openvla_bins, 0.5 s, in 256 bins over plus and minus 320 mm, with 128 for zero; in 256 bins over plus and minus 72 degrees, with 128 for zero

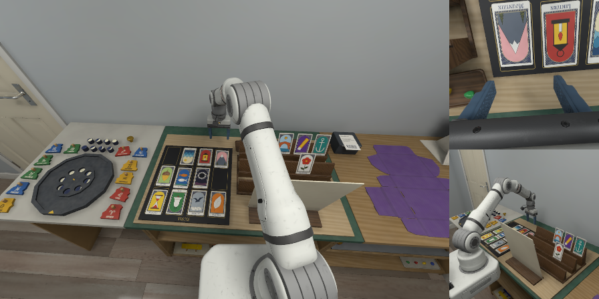R -27 -68 967, 0 71 70, -100 -5 4, 79. Base. Head 0 48. Camera 803, 0 -67 -74

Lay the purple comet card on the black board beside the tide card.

171 113 101 147 129 128 182 128 128 128 128 128
